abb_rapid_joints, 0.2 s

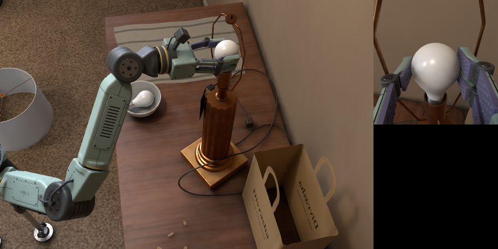R joints 41 115 -49 77 -116 67 33, 898 37 562, 97 17 -20, 17 -99 0, 55. Torso joints 530. Camera 695 -623 1338, 9 52 -85, 99 -16 0
MoveAbsJ [41.3,114.6,-49.0,76.8,-115.5,67.3,33.5], vmax, fine, tool0;
g_MoveTo 55.3;
Set_torso [530.2];

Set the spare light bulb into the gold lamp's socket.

MoveAbsJ [39.5,114.8,-49.4,77.5,-120.6,71.0,37.2], vmax, fine, tool0;
g_MoveTo 47.9;
